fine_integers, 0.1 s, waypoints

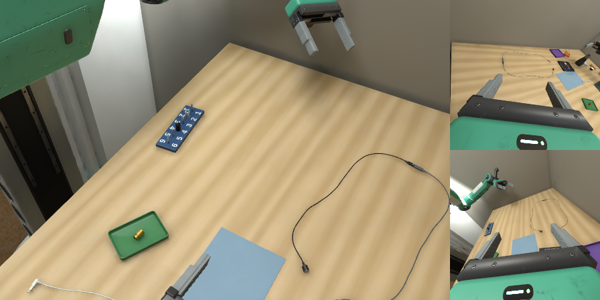R 601 -5 214, -26 93 -28, 96 22 -17, 110. L 360 541 200, 83 -35 -45, -28 -94 21, 96. Camera 765 -203 744, -48 49 -73, 72 69 0
60094,-549,21414,-12946,-14265,-7709,11000,36044,54118,20009,24178,-1983,14280,9632

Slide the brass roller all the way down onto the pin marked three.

60093,-600,21390,-12940,-14263,-7725,11000,38472,39608,15379,24908,-9249,14744,7732
